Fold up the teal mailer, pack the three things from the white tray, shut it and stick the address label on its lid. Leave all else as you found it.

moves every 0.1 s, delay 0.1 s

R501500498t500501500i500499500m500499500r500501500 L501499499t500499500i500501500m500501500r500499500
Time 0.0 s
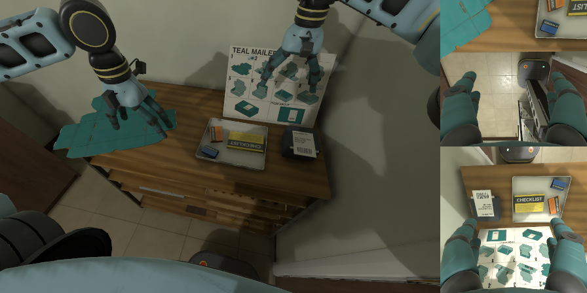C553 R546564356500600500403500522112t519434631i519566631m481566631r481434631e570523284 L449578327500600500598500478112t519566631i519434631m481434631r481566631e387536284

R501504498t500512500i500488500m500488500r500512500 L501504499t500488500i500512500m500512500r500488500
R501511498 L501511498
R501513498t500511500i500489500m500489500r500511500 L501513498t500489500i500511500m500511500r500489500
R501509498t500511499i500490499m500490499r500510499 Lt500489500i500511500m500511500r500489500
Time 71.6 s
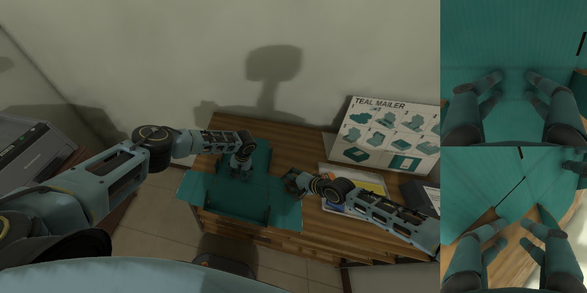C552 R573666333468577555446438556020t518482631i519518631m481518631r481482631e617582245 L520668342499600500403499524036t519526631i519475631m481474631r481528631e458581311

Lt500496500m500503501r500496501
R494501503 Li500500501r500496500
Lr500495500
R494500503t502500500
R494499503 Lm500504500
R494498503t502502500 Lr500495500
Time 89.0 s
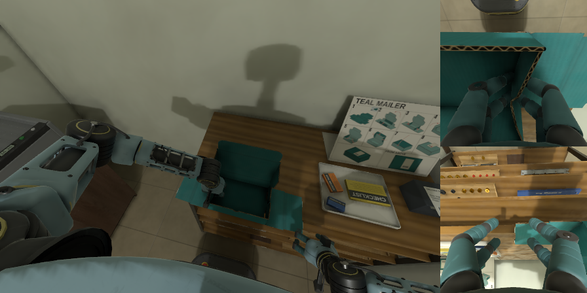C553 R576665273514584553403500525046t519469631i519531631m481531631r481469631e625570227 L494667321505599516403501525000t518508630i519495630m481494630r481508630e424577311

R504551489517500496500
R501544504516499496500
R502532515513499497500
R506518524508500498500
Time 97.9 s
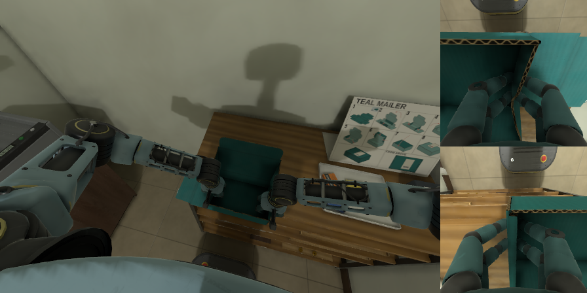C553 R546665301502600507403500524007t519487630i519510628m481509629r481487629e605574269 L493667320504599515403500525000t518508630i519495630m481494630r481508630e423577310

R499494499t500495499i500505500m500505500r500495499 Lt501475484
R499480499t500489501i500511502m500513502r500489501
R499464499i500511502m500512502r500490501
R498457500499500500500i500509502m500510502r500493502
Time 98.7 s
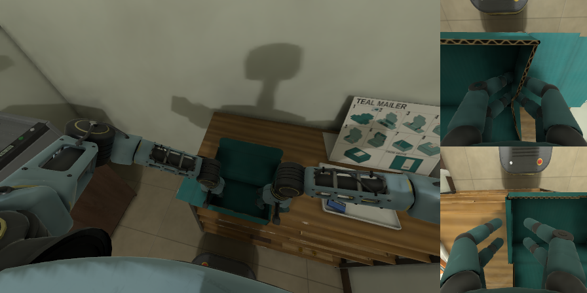C553 R544650301501600505403500524033t519475631i519524631m481524631r481475631e608567269 L493667320504599515403500525000t518507630i519495630m481495630r481507630e423577310

R490510502 Lt501481489i500528482m500528481r500471481
R497514500 Lt500493497i500510495m500510495r500489495
R500514498 Lt500501500i500499500m500499500r500501500
R500510498500500500500 L500499499t500503500i500497500m500497500r500503500
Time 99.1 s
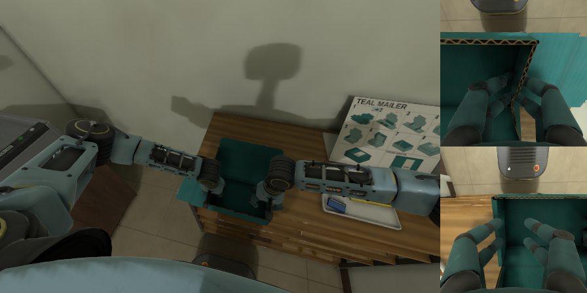C553 R539651303500600500403500524034t519475631i519525631m481525631r481475631e604569272 L493667320505599515403501525000t518508630i519494630m481494630r481508630e424577310

R499507499t500499501 Lt500505500i500495500m500495500r500505500
R495495501r500498501e497497504 L500499500t501518500i500481500m500480500r500518500
R488484504e494492508 L500496500t501523500i500476500m500476500r500522499
R474485511 L497485497499500500500t501516501i500481501m500481500r500517500
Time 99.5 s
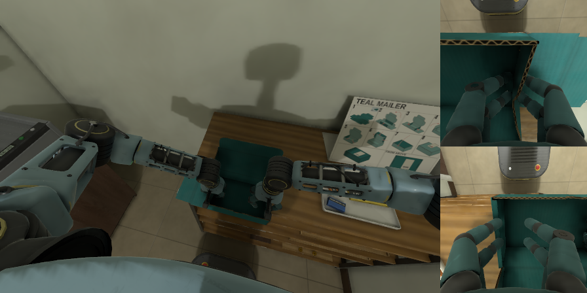C553 R539652303501600500403501524034t519474631i519525631m481525631r481475631e603569273 L493667320505599515403501525012t518515630i519488630m481487631r481515631e424577310

R463495516 L493473493498500501500
R464516520r500501500 L489465490498500501500m500497500
R474532521 L488462490497500501500i500499500r500501500
R486544518 L488462490497500501500
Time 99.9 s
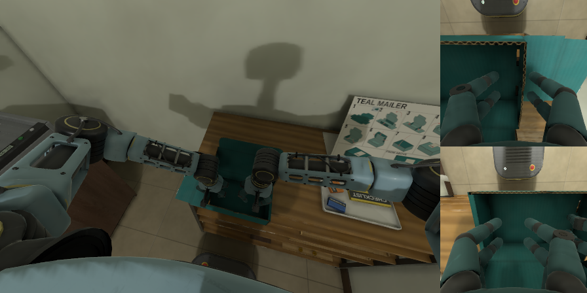C553 R529650308500600499403500524034t519474631i519525631m481525631r481474631e594570279 L492659318504599514403501525046t519531631i519469631m481469631r481531631e420573310

R494548514 L490464491497500501500e486480499
R499543508 L494475493
R501533503 L497487496
R501519500
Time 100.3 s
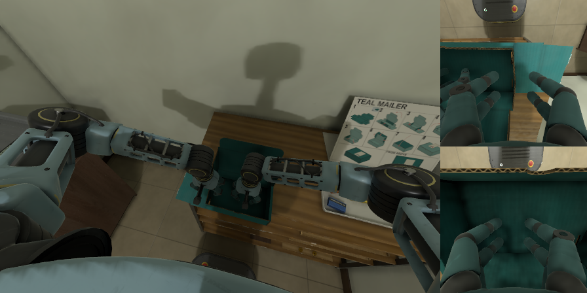C553 R525665313500600499403501524034t519474631i519525631m481525631r481474631e586578280 L488647316504599511403501525046t519531631i519469631m481469631r481531631e414567309

hold
R501509499
Ri500501501m500501501
Rt500501500
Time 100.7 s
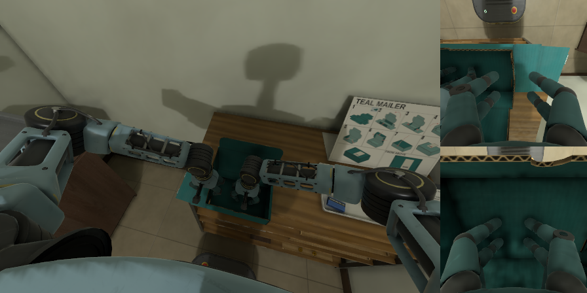C553 R525668315501600500403501524035t519474631i519525630m481525631r481474631e584580281 L488647316503599511403501525046t519531631i519469631m481469631r481531631e414566310

Ri500502501m500502501
hold
Rt499502500 L500499500
Rm500503501 L499499500
Ri500503501
hold
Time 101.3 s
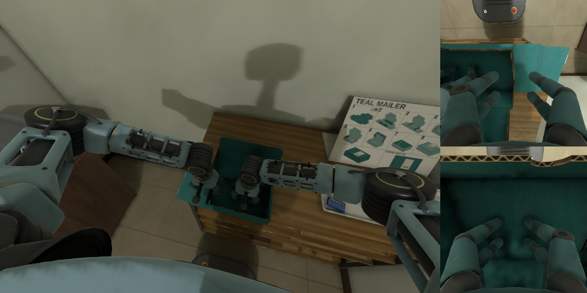C553 R525668315500600500403500524034t519474631i519525631m481525631r481474631e584580281 L488647316503599510403501525046t519531631i519469631m481469631r481531631e414566310

Rt500502501r500501501
Ri500503502
Rm500503502
L488501502502500500500
Ri500503501m500504501 L466504503506500499500
Ri500504501 L446506504510500497500
L435508502513500496500
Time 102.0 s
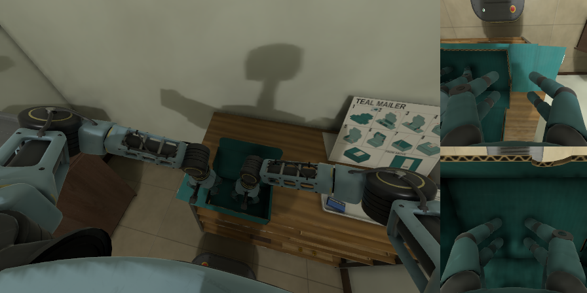C553 R524668315500600500403500524034t519475631i519525631m481525631r481475631e584580281 L484647317504599513403500525046t519531631i519469631m481469631r481531631e410566308

L436513497514500496500
L442522488516500496500
L449531479518499496500
L454537472519499496500
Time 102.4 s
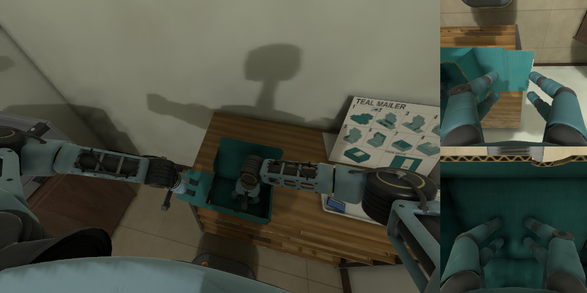C553 R525668315500600500403500524034t519475631i519525631m481525631r481475631e585580281 L463651316509595529403501526046t519531631i519469631m481469631r481531631e391564292

Rt500501500i500504501 L459542469520500495500
Rm500504501 L464545470520500495500
L473549476520500494500
L485553486519500494500
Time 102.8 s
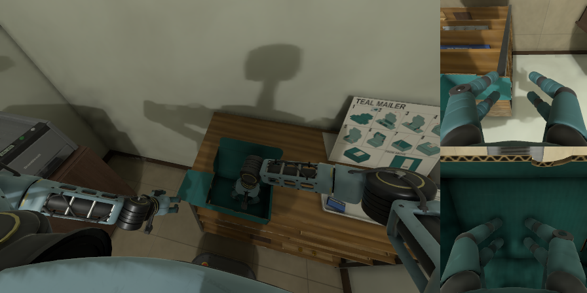C553 R525668315500600500403500524034t519475631i519525631m481525631r481475631e585580282 L448665307513586550403500525046t519531631i519469631m481469631r481531631e384567279

Ri500505501m500505501 L497550497518500494500
L504541509515500495500
Rr500500499 L507526519511500497500
L508513527507500498500
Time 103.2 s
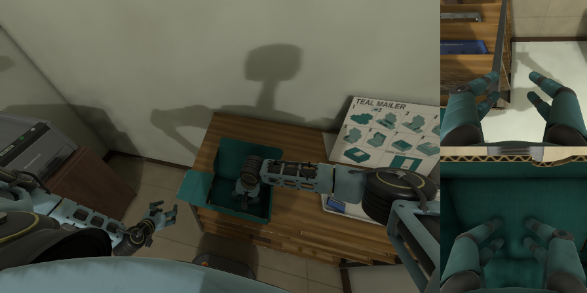C553 R525668315500600500403500524034t519475631i519525631m481525631r481475631e585580281 L444681305518572567403500525046t519531631i519469631m481469631r481531631e390581281

Rt500501500 L507497527
L504480520
Rt500501500r500500501 L503465512499503498500
L503456507498508494500
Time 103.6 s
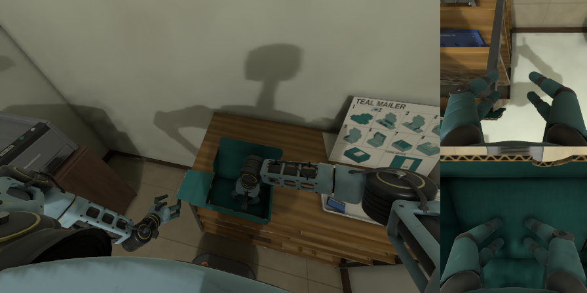C553 R525668315500600500403500524034t519474631i519525631m481525631r481475630e585580281 L446682313519567572403500526046t519531631i519469631m481469631r481531631e392583283

L508454504496512490500
Rm500506501 L513455502495515487500
Ri500506501 L521457500495515486500
Rr500499500 L527461498495515486500
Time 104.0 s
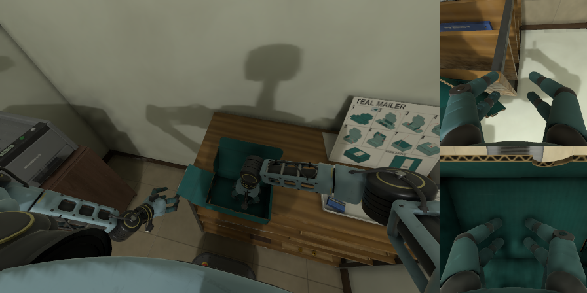C553 R525668315500600500403500524034t519474631i519525631m481525631r481475631e585580282 L449667315533568566407510536046t519531631i519469631m481469631r481531631e384570277

L530466496494512489500
L530471495490508494500m500499501
L529476494486505499500
Rr500499501 L529480493481502502500
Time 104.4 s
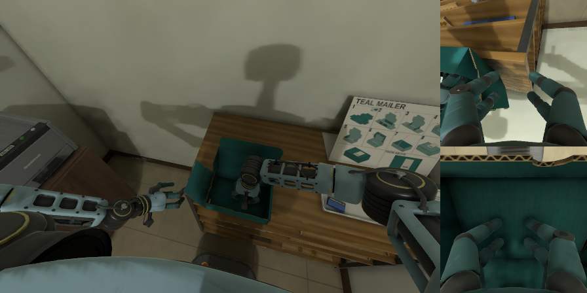C553 R525668315500600500403500524034t519475631i519525631m481525631r481475631e585580281 L458655314550567555415525547046t519531631i519469631m481470631r481531631e380562272

Rm500506502 L529483492479501505500
Ri500506502 L529485491478499507500
L527488490479498511500
L524490490480497514500m500498500e521504540
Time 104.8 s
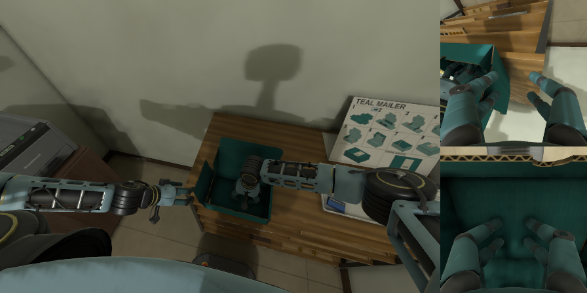C553 R525668315500600500403500524034t519475631i519525631m481525631r481475631e585580281 L467649311547579538414531541046t519531631i519469631m481470632r481531631e381561275

L520492491482497517500
Rm500507502 L517492494483497518500m500498499
Rr500498501 L516494495483497518500
Ri500507502 L518495495483498517500
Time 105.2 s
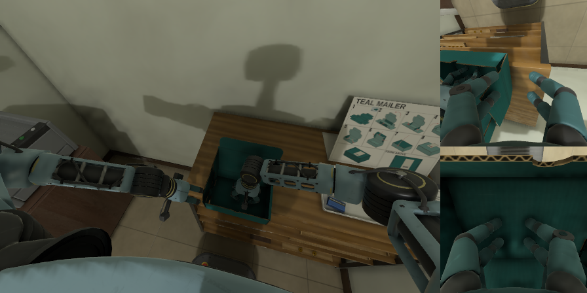C553 R525668315500600500403500524034t519475631i519525631m481525631r481475631e585580281 L474646308532593521408524532046t519531631i519469631m481469631r481531631e388562289

L520498495481499516500
L522502496479500512500
L522506498478500510500m500493501
L521509500478500507500m500493501
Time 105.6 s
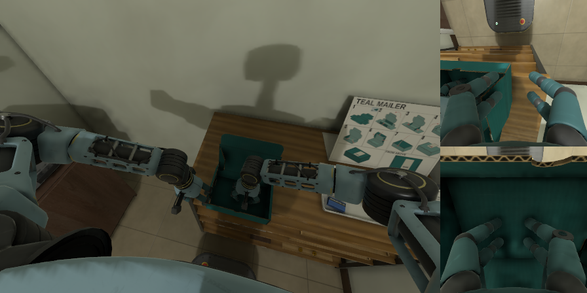C553 R525668315500600500403500524034t519474631i519525631m481525631r481475631e585580281 L480645305515599500404514526046t519531631i519469631m481472630r481531631e401563302

Rm500508501 L518509505481500506500m500491502
Ri500508501 L516508514487500503500m500489502
L513506522495500501500m500488503
L510505525504499499500m500489502
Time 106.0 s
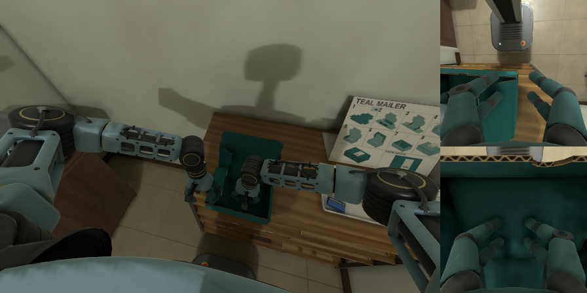C553 R525668315500600500403500524034t519474631i519525631m481526631r481475631e585580281 L486647306508597477404514523046t519531631i519469631m481473630r481531631e411565309

L508505523512499497500m500491501
Rt500500501r500497501 L506506519518499496500e498497500
L504505513518500496500e497497499
Lm500498501e499497500
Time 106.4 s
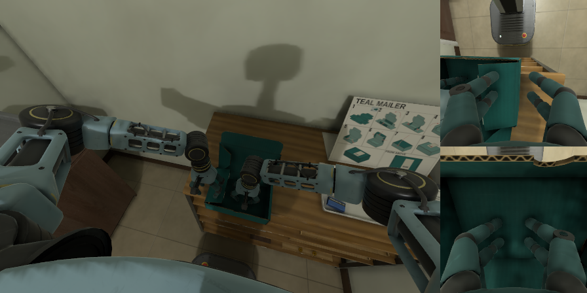C553 R525668315500600500403500524034t519475631i519526631m481526631r481475631e585580281 L489648314511598487404514524046t519531631i519469631m481464631r481531631e413565310

Rr500496501 Lm500500501
Lm500502500
Lm500503500
Ri500506502 L500501501m500504500
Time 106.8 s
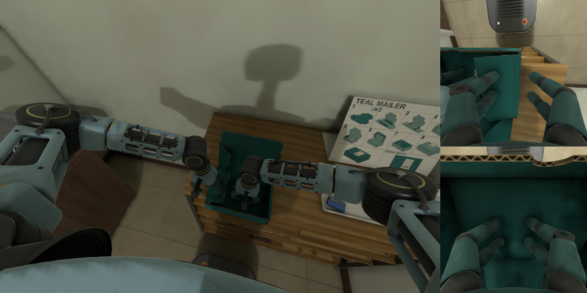C553 R525668315500600500403500524035t519475631i519527631m481526631r481475631e585580281 L489649316513599497404514525046t519531631i519469631m481464632r481531631e412564310

Rt500499501m500506502 L501504500501500500500m500504500
L503511500502500499500m500504500
Ri500505501r500496501 L504517499503500498500m500504499
Rm500506501r500496501 L505521499504500498500m500504499
Rt500499500 L505521498504500500500t500495500i500505500m500506499r500495500
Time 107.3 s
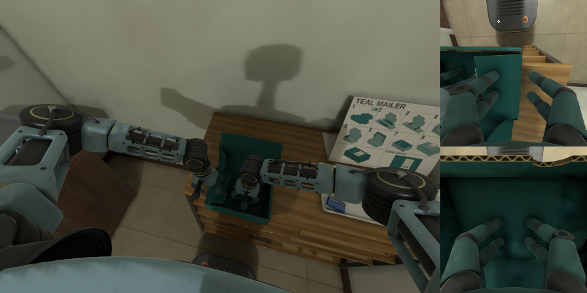C553 R525668315500600500403500524035t519475631i519526631m481526631r481475631e585580281 L490651316514599499404514525046t519531631i519469631m481467632r481531631e413566310

Rm500505501 L506521498504500502500m500505500
L505521498504499504500t500495500i500505500m500505500
L502521499503499505500t500495500i500504500m500505500r500495500
L499518500503499506500t500495500i500499500m500505500r500495500
